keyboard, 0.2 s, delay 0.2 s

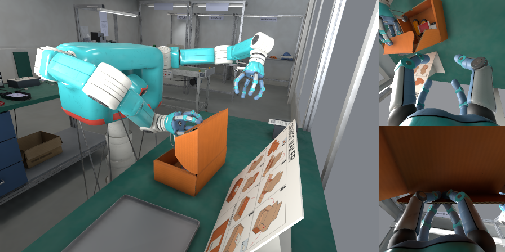R 46 264 684, 84 -22 -50, 22 -70 68, 8, tips 0 -11 122, 9 0 123, 0 10 121, -11 0 122. L 238 201 869, -25 88 -39, -8 39 92, 66, tips 0 40 123, 39 0 124, 0 -39 123, -39 0 123. Base. Camera 475, 2 37 93, 100 -5 0

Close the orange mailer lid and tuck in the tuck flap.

R> a23 r12 w7 i5 j7 z93 middle 0 8 -3 ring -13 0 -4 L> z24
